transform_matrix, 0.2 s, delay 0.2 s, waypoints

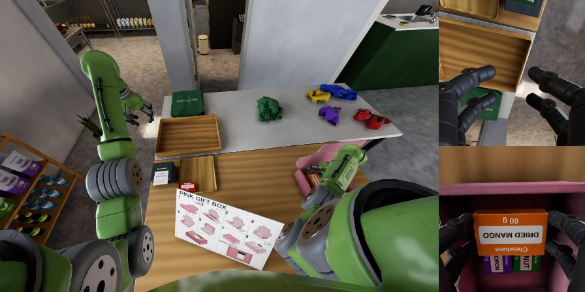R 363 -576 881, 0 6 -100, 100 0 0, 80, tips 18 -49 147, 18 46 147, -18 46 147, -18 -49 147. L 614 262 1202, 24 0 -97, -17 98 -4, 36, tips 18 26 146, 18 -26 146, -18 -26 147, -18 26 146. Base. Camera 106 -10 1640, 59 -7 -80, -12 -99 0
right matrix: -0.004 1.000 0.003 0.363 0.998 0.004 0.057 -0.576 0.057 0.003 -0.998 0.881; gripper: 0.080; thumb: 0.018 -0.049 0.147; index: 0.018 0.046 0.147; middle: -0.018 0.046 0.147; ring: -0.018 -0.049 0.147
left matrix: -0.954 -0.174 0.242 0.614 -0.179 0.984 0.001 0.262 -0.239 -0.043 -0.970 1.202; gripper: 0.036; thumb: 0.018 0.026 0.146; index: 0.018 -0.026 0.146; middle: -0.018 -0.026 0.147; ring: -0.018 0.026 0.146
base: 0.000 0.000 0.000

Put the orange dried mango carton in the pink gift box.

right matrix: -0.005 1.000 0.026 0.364 0.999 0.004 0.052 -0.576 0.052 0.026 -0.998 0.851; gripper: 0.065; thumb: 0.018 -0.041 0.147; index: 0.018 0.033 0.146; middle: -0.018 0.033 0.146; ring: -0.018 -0.035 0.146
left matrix: -0.955 -0.174 0.242 0.615 -0.179 0.984 0.000 0.262 -0.238 -0.044 -0.970 1.201
